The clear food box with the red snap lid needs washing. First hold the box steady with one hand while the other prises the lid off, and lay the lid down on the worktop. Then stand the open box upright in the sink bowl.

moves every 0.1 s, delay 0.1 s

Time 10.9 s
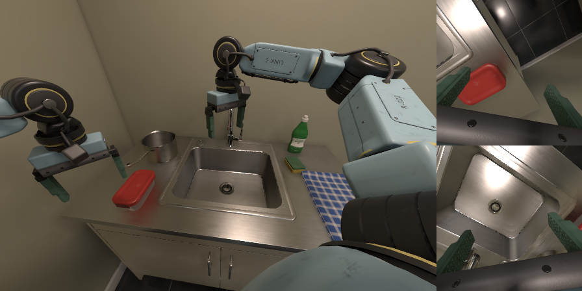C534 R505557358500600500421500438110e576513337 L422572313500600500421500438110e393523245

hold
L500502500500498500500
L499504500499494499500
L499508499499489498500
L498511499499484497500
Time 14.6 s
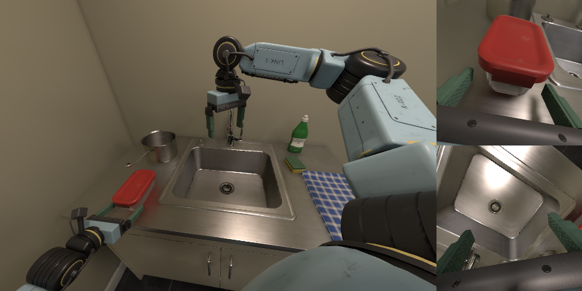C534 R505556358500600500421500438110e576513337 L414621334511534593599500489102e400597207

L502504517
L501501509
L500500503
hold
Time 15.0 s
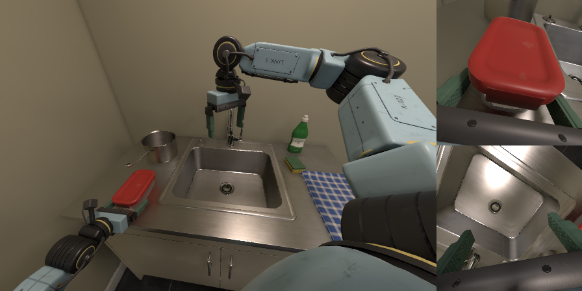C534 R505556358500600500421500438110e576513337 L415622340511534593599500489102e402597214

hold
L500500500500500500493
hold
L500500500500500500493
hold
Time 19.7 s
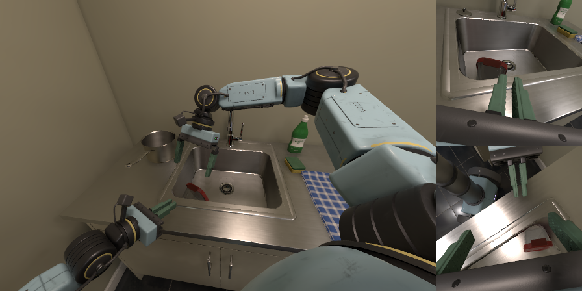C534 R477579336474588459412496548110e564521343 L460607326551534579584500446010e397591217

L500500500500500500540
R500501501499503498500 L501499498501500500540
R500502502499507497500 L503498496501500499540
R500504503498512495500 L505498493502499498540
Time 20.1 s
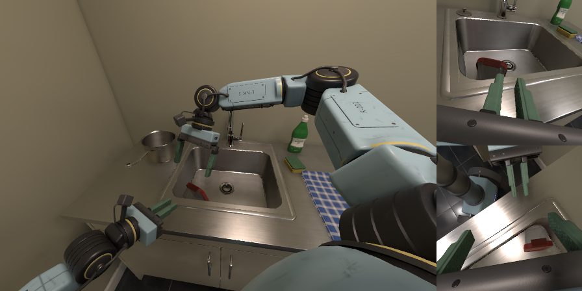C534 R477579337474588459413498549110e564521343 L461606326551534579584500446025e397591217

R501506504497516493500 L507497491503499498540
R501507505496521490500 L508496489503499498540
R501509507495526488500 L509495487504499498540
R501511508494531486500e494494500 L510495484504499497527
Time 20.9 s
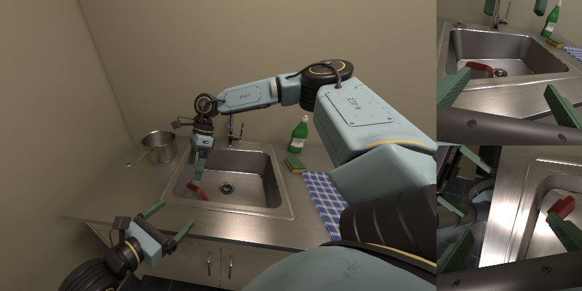C534 R478587342477591465474529592110e560518343 L468603315550522584586500448110e405601204

R501520514493543483500e494508503 L510495487504499497500e521515481
R502522515494543484500e493509503 L508497489503499498500e518512484
R502524516494544484500e493512503 L506497492503500499500e513508488
R501525517494544484500e491511503 L505497494502500499500e510506491
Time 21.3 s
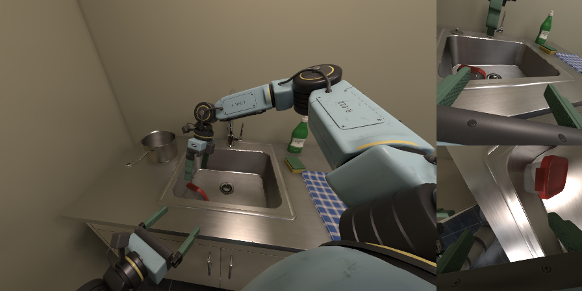C534 R478596348480593469542537583110e557521344 L472601309550515585586500450110e412607197

R501527517494544485500e490515503 L503498496502500499500e508505493
R501530519494544486500e489515503 L502500497501500499500e505503496
R501532520494544486500e487517503
R501533521495542487500e485518503
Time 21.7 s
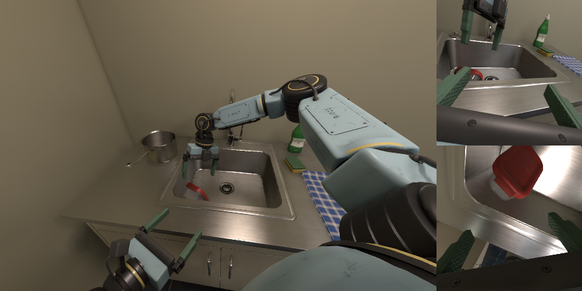C534 R478607356482594473590527534110e553527346 L474600307550512586586500450110e416609194

R501535521496539488500e485520502
R501535520496534490500e482518501
R501535520497529492500
R500535520498523494500
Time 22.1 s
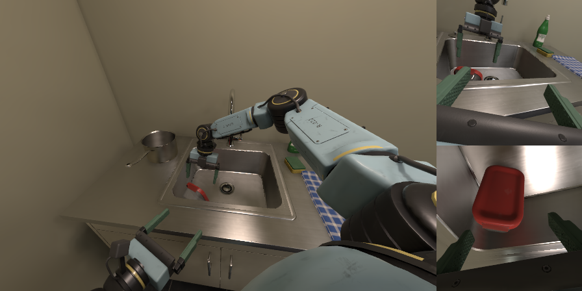C534 R479623365484596475597510477110e546536346 L474600307550512586586500450110e416609194

R500535519498519495500
R500528516499514496500
R500519512500509498500
R500510506
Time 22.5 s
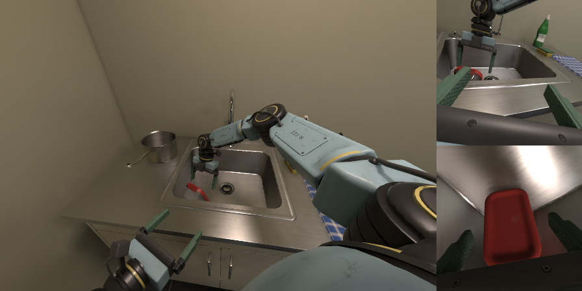C534 R479637373485596476586501449110e537546345 L474600307550512586586500450110e416609193

hold
hold
R500499500500500500500
R500500500
R498505497498500501500
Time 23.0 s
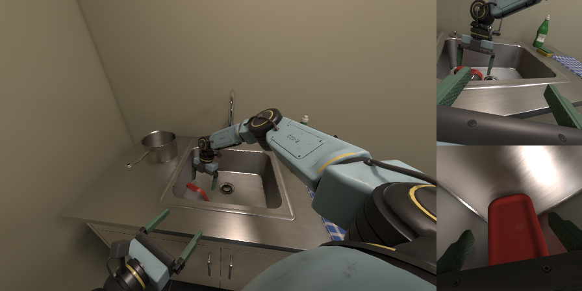C534 R479640374485596477584501446110e536548345 L474600307550512586586500450110e416609194

R496512493496500503500
R493520489494500504500
R492525486492500505500
R492525487494500504500
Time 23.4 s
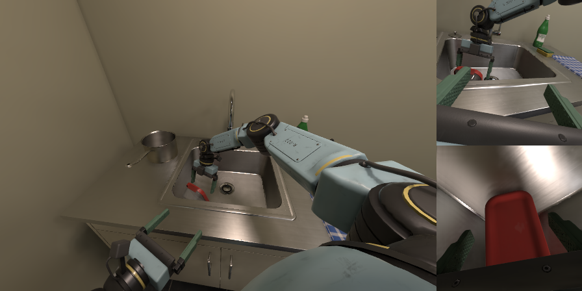C534 R477644372481594472584501446110e534553344 L474600307550512586586500450110e416609194

R494522490497500502500
R495517492
R497513495
R498507498
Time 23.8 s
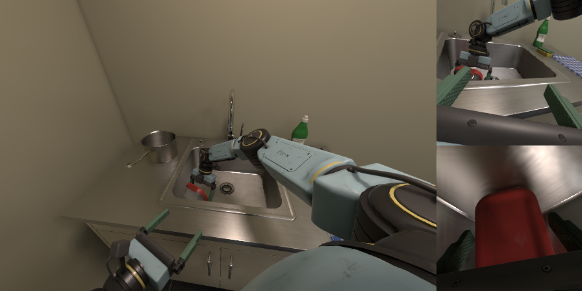C534 R474654367478591466584500446110e530562341 L474600307550512586586500450110e416609194

hold
hold
R500499500500500500493
hold
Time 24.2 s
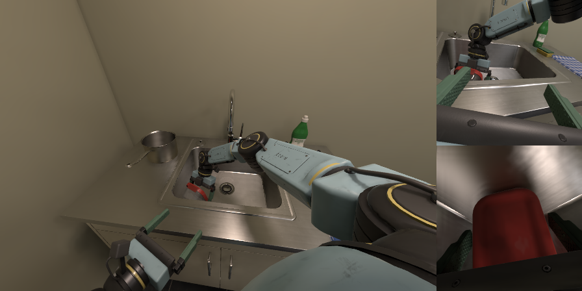C534 R474656366478591466584500446110e529564340 L474600307550512586586500450110e416609194

R500500500500500500493
hold
R500500500500500500493
hold
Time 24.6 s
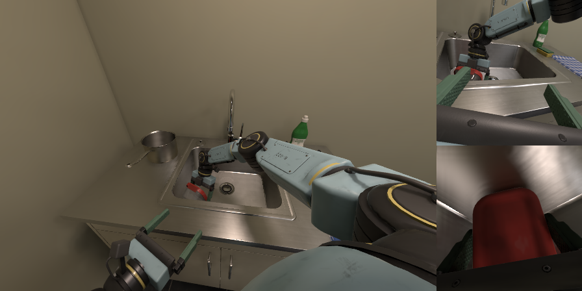C534 R474656366478591466584500446097e529564340 L474600307550512586586500450110e416609194

R500499500
R500491502
R500480503
R501469504501497501500
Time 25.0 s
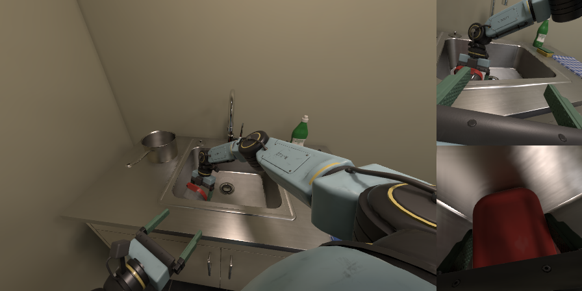C534 R474654366478591466584500446097e530563340 L474600307550512586586500450110e416609193

R502462503501494502500
R502460501502488505500
R502462498504482507500
R502462496505477509500
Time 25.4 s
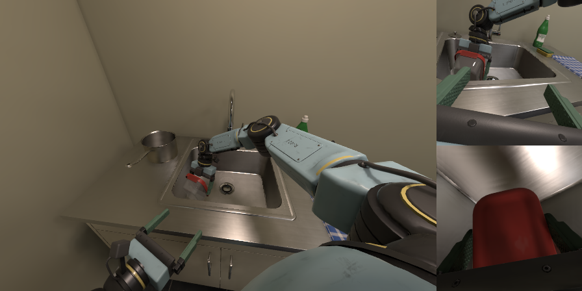C534 R474639368478592466589505455097e536552344 L474600307550512586586500450110e416609193

R503462494506473510500
R504465492506470511500
R504468490506468511500e516481501
R503471489507468512500
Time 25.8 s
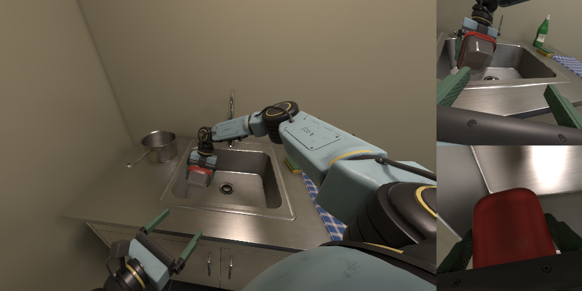C534 R476623365478591466597521493097e545542346 L474600307550512586586500450110e416609194

R503474488507468513500
R504477487506468513500
R504479487505469513500
R504481486506469513500
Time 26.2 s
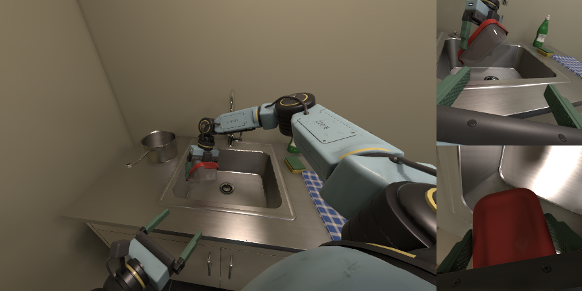C534 R477612360477591465583537541097e552537346 L474600307550512586586500450110e416609194

R504483484506469514500
R505485483505469515500
R505486483505469515500
R504488482505469516500
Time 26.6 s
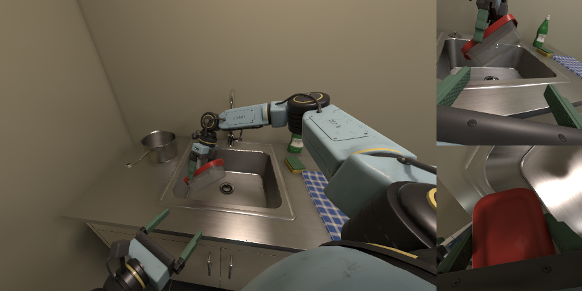C534 R479604354475589462546546576097e560536345 L474600307550512586586500450110e416609194

R504489481504469517500
R504491481504470518500e513503498
R504492481504471518500e513502497
R504493480503472519500e513505496
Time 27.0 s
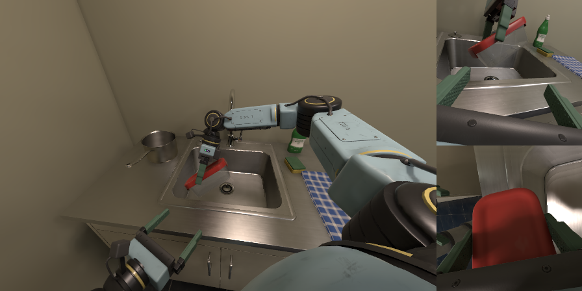C534 R481599346471585456495545589097e566537344 L474600307550512586586500450110e416609194

R504494479503472521500e513507496
R505495479503473522500
R505497479503474522500 L500500500
R503498481502477521500
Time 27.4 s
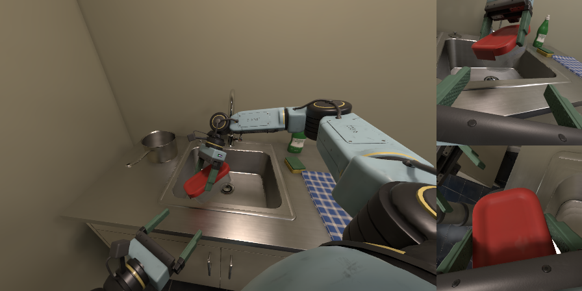C534 R483597337466578447447530579097e572540342 L474600307550512586586500450110e416609194

R503498483501480520500
R503499486501483517500
R503499489501487513500
R502499492501491509500
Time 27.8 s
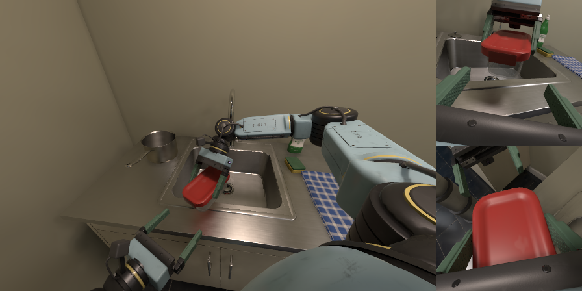C534 R485596329462569438419509558097e576544341 L474600307550512586586500450110e416609194

R501499495500494506500
R500500498
hold
hold
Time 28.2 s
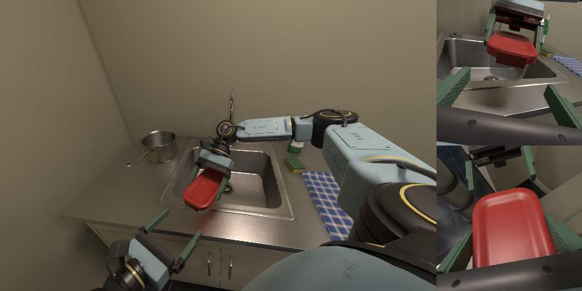C534 R485596327462565434414500550097e576545340 L474600307550512586586500450110e416609194

hold
L505503509501500499488
L510506519503499498500e515507515
L516507529504499498500e523510523
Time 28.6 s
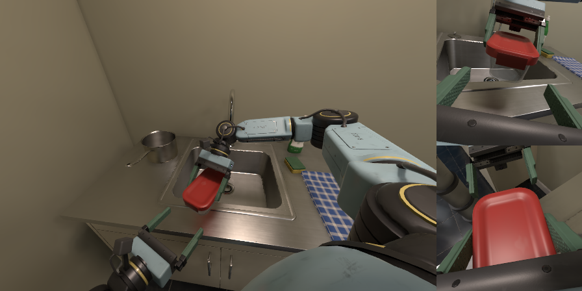C534 R485596327462565434414500550097e576545340 L475601310550511586587500450110e417610195

L519507535503500498500e524507530
L519504536502500499500e521502533
L518502533e519500531
L515502526e515499525
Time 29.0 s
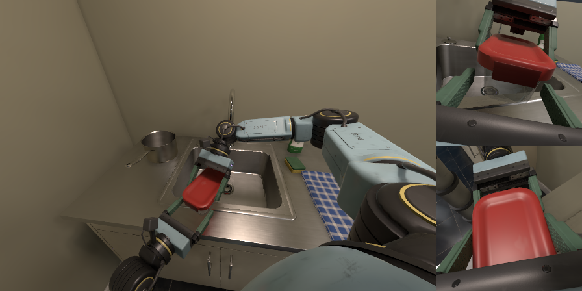C534 R485596327462565435414500550097e576545340 L483603324550506587587500450098e426612207

L512501519e511499519
L506500510e506499510
L502500503e503500503
Le501500500
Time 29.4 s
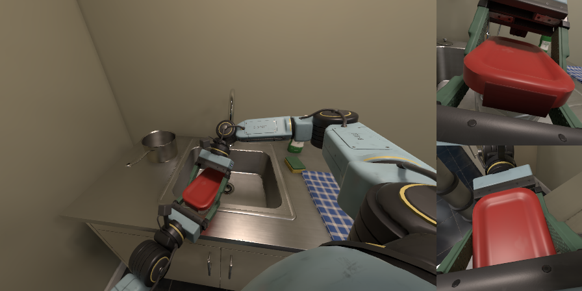C534 R485596327462565434414500550097e576545340 L487603331550506587587500450098e431612216

hold
L500500500500500500493
hold
L500500500500500500493
L500500500500500500493
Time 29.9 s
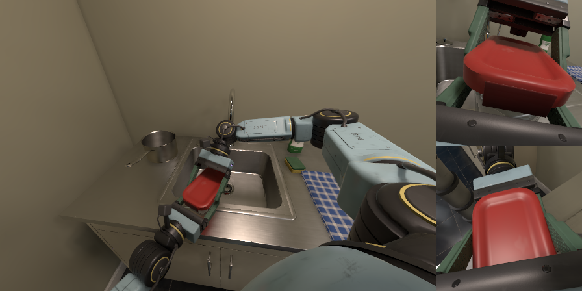C534 R485596327462565434414500550097e576545340 L487603331550506587587500450091e431612216

L500500500500500500493
L500500500500500500493
L499500500500500500493
L499500500
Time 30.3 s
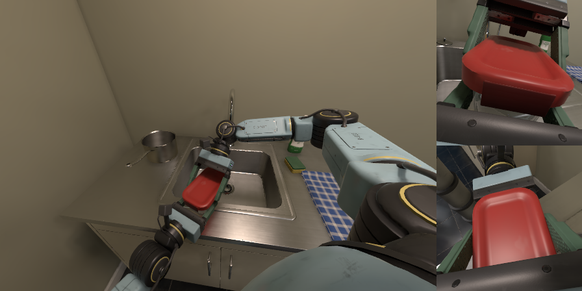C534 R485596327462565435414500550097e576545340 L487603331550506587587500450078e431612216

R501499499
R501493499 L499500500500500500493
R500486500
R500477500
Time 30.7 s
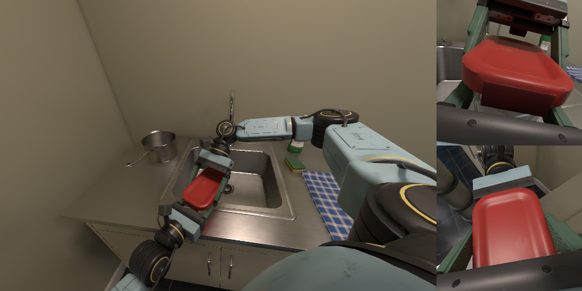C534 R485595327462566435414500551097e577545340 L487603331550505586587500450077e431611216

R497470500
R481475502500505500500e492490504
R461483504500512500500e480492508
R448492505500516500500e474497509 L500499500
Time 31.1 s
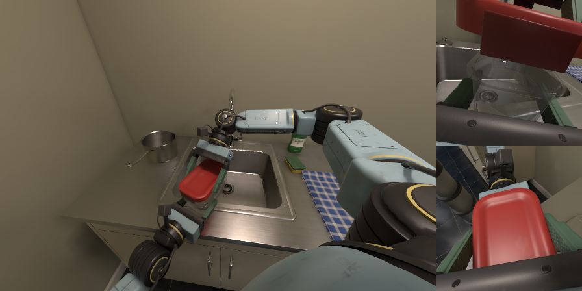C534 R482585327460566436415500553097e575542341 L487604331550506587587500450077e430611216

R444500506500517500500e470499509
R443503507500518501500
R442504507501519501500
R443508507501519500500
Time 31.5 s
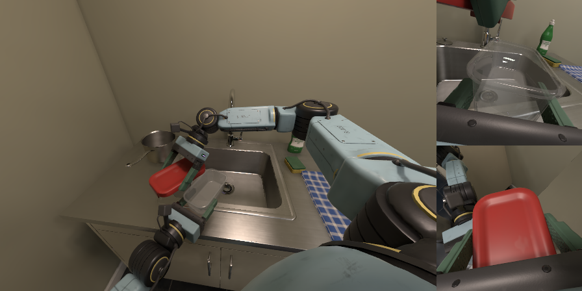C534 R459584329446565447430501572097e562541345 L487604331550506587587500450077e430612216

R445514507501520500500
R448522508501521501500
R451528508501522501500e459495500
R453532509500522500500 Le501500500
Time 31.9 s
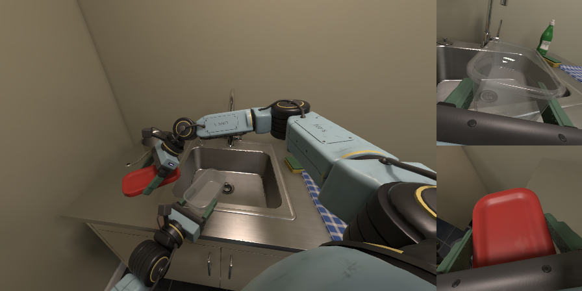C534 R435589332433566465454500589097e546541346 L487604331550506587587500450077e431611216

R456532509501521500500
R463528507501519501500e453487491
R471525506501515501500
R474521506501513500500e465499489
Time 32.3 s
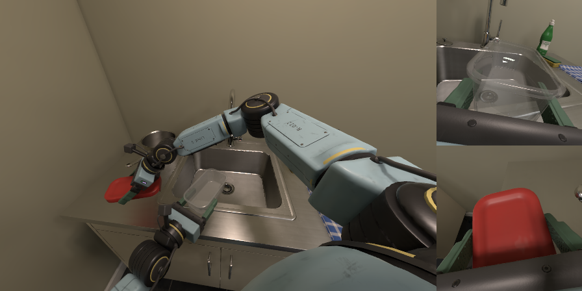C534 R417603335426566487482500598097e526536344 L487604331550506587587500450077e431612216

R470524506500514500500
R466529507500517500500
R473529506500515500500
R485528504500510500500
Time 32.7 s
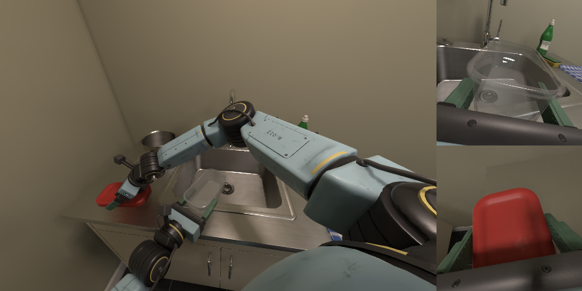C534 R403613337425566502503500600097e512544338 L487604331550506587587500450077e431612216

R494523502
R498519501
R500512501e497507497
Re499502499
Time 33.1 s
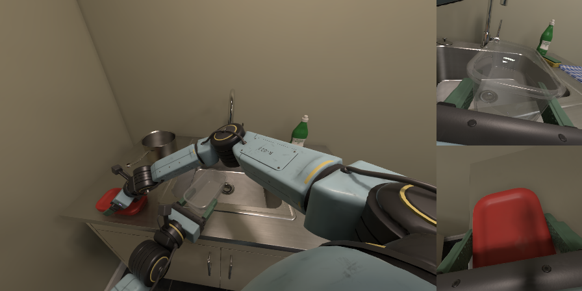C534 R399623338425566509512500599097e508555334 L487604331550506587587500450077e431612216

hold
hold
R500502500501500500513
hold
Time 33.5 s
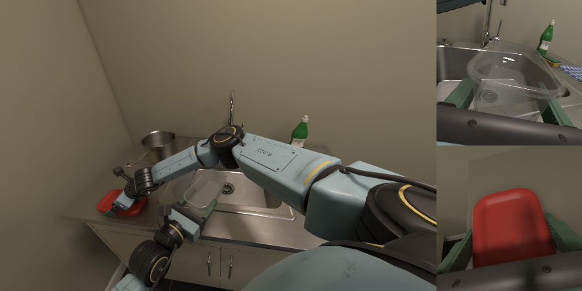C534 R399624338425565509512501599097e508556334 L487604331550506586587500450077e431612216

R500502500500500500500
hold
hold
R501493500
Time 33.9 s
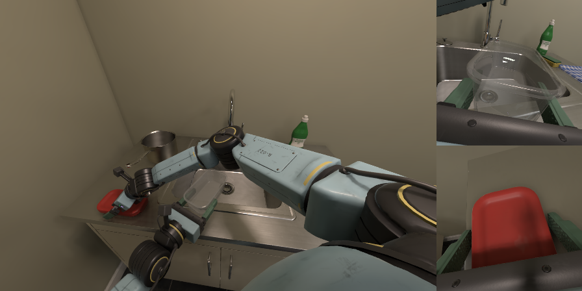C534 R399625338425565509512500599110e508556334 L487604331550506586587500450077e431612216

R503482500
R511472500501497498500e510473511
R521466498502493496500e514456514
R533465498504488492500e519444514 Le500501500
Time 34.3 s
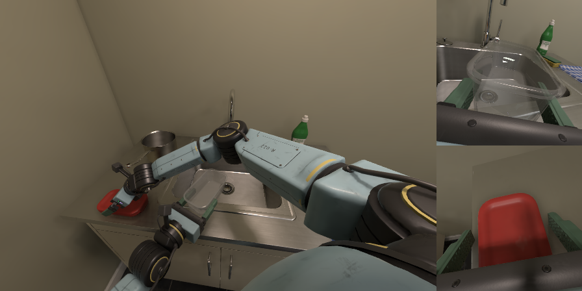C534 R401618337425566508510499599110e510551337 L487604331550506586587500450077e431612216

R543469496505483489500e525444511
R549470496506480487500e531454509
R551471496506478486500e536468508
R552472495505477486500
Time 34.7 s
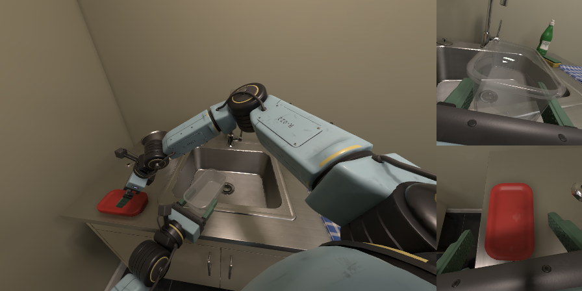C534 R418604337435576498487492599110e521529342 L487604331550506586587500450077e431612216

R552471494505478487500
R554475495505478487500
R556479496506478486500
R558485496505479487500
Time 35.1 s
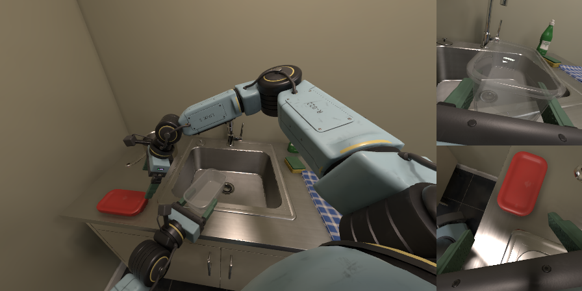C534 R441592335453587487455489588110e538521344 L487603331550506586587500450077e431612216

R560490496505480487500
R561495497505480487500
R561498497505481488500e533493495
R558503498505482489500
